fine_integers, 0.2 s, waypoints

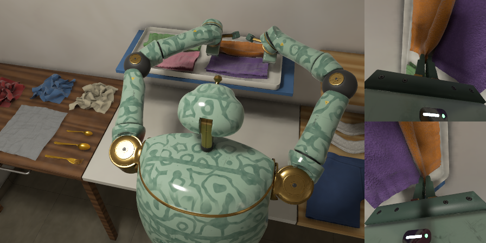R 668 -139 387, 65 0 -76, 76 -1 65, 5. L 674 78 387, 65 0 -76, -76 -1 -65, 5. Base. Camera -471 -96 1217, 64 19 -74, 24 -97 -4
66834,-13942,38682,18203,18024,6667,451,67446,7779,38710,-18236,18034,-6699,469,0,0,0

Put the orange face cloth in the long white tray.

67270,-14040,38482,18189,18016,6656,1451,67882,7682,38310,-18221,17998,-6771,1469,32,-52,0
